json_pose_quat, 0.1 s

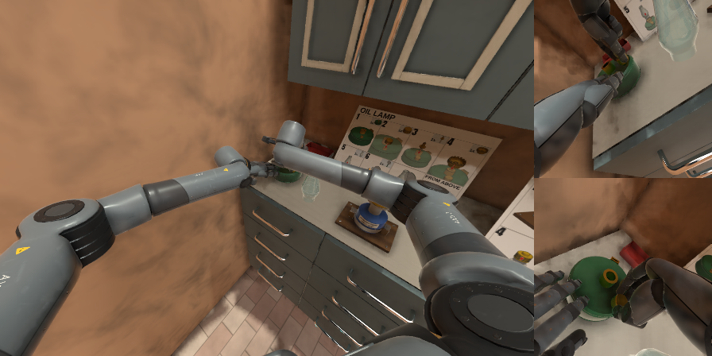R 672 -287 77, 1 0 -100, 71 -71 1, 18, tips 17 30 123, 25 65 124, 6 64 124, -14 43 56. L 651 -145 26, 6 -8 -99, -57 81 -10, 28, tips 58 -103 74, 33 -142 97, 6 -154 100, -22 -144 97. Base. Head -16 41. Camera 128 -21 531, 73 -21 -66, -27 -96 0
{"right": {"position": [0.672, -0.287, 0.077], "rotation": [0.002, 0.923, 0.384, 0.006], "gripper": 0.018, "thumb": [0.017, 0.030, 0.123], "index": [0.025, 0.065, 0.124], "middle": [0.006, 0.064, 0.124], "ring": [-0.014, 0.043, 0.056]}, "left": {"position": [0.651, -0.145, 0.026], "rotation": [0.018, -0.303, 0.952, -0.049], "gripper": 0.028, "thumb": [0.058, -0.103, 0.074], "index": [0.033, -0.142, 0.097], "middle": [0.006, -0.154, 0.100], "ring": [-0.022, -0.144, 0.097]}, "base": [0.000, 0.000, 0.000], "head": [-0.277, 0.718]}

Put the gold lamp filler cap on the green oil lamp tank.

{"right": {"position": [0.673, -0.291, 0.072], "rotation": [0.001, 0.924, 0.382, 0.003], "gripper": 0.002, "thumb": [0.018, 0.054, 0.114], "index": [0.024, 0.052, 0.120], "middle": [0.006, 0.054, 0.120], "ring": [-0.013, 0.043, 0.056]}, "left": {"position": [0.650, -0.141, 0.014], "rotation": [0.006, -0.308, 0.951, -0.023], "gripper": 0.013, "thumb": [0.058, -0.104, 0.074], "index": [0.033, -0.141, 0.098], "middle": [0.006, -0.133, 0.119], "ring": [-0.022, -0.145, 0.097]}}
